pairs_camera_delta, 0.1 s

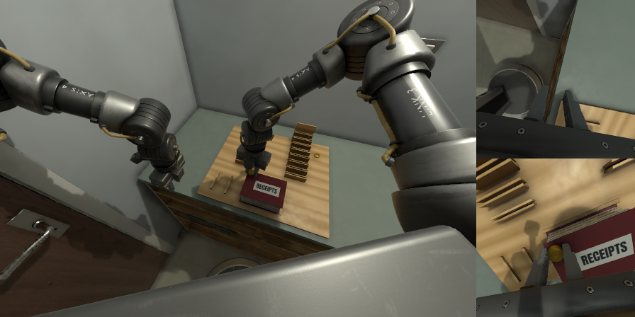R 53 51 621, 0 63 78, 87 38 -31, 23. L -230 89 571, -13 58 80, 33 -74 59, 26. Base. Camera 611, 0 -63 -78

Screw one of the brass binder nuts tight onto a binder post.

R: position x=+0 y=+0 z=+0 rotation rx=+0.0 ry=+1.4 rz=+1.8 grip=-23 | L: position x=+0 y=+0 z=+0 | base forward=+0 left=+0 turn_left=+0.0
